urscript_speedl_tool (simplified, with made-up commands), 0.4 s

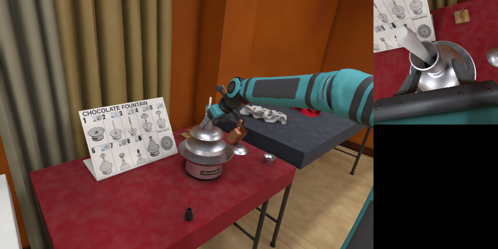R 116 395 938, -41 79 46, 75 0 66, 68. Camera 637, 2 40 92, 100 -5 0

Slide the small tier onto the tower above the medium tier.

speedl(in_tool([-0.023, 0.043, -0.117, -0.04, -0.03, -0.36]), a=5)
rq_move(78)
